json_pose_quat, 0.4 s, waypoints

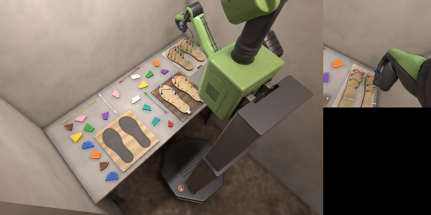R 593 -233 278, -1 -14 -99, 100 -6 -1, 0, tips 17 35 107, 19 56 107, 6 45 65, -10 43 57. Base. Camera -162 444 1105, 40 -29 -87, -57 -82 1
{"arm": {"position": [0.593, -0.233, 0.278], "rotation": [0.046, 0.725, 0.685, -0.053], "gripper": 0.000, "thumb": [0.017, 0.035, 0.107], "index": [0.019, 0.056, 0.107], "middle": [0.006, 0.045, 0.065], "ring": [-0.010, 0.043, 0.057]}, "base": [0.000, 0.000, 0.000]}

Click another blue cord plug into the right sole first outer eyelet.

{"arm": {"position": [0.593, -0.232, 0.278], "rotation": [0.046, 0.722, 0.688, -0.052], "thumb": [0.017, 0.038, 0.106], "index": [0.019, 0.053, 0.105]}, "base": [0.000, 0.000, -0.038]}
